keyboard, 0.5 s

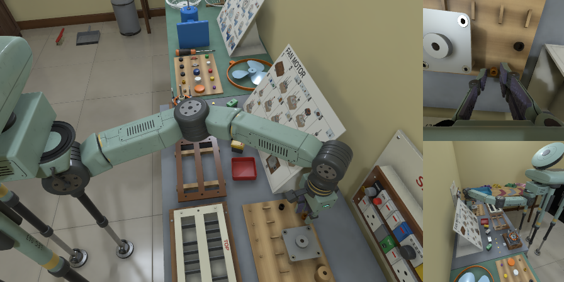R 243 731 360, 0 100 0, -24 0 97, 26. Base. Camera 770, -3 75 66, 100 4 0

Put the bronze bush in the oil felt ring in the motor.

> f3 x16
